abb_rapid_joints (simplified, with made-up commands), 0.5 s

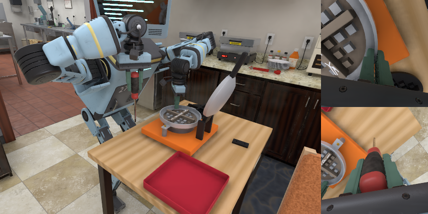R joints 154 58 -85 118 120 -108 -82, 391 -265 275, 1 1 -100, -53 -85 -1, 29. L joints 148 19 -108 117 -72 72 -44, 395 36 98, 0 0 -100, -71 71 0, 4. Torso joints 330. Base. Camera 877 -756 520, -54 73 -42, 79 61 5
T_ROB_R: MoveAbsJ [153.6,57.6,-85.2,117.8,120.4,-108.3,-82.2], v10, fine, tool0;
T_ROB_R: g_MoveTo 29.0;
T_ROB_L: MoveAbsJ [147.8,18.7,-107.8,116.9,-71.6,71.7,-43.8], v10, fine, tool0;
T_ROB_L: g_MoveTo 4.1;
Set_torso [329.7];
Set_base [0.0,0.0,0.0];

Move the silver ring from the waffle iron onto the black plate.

T_ROB_R: g_MoveTo 0.2;
T_ROB_L: MoveAbsJ [148.2,19.1,-107.4,117.0,-71.3,72.0,-43.9], v10, fine, tool0;
T_ROB_L: g_MoveTo 0.0;
Set_base [-0.1,0.2,0.0];
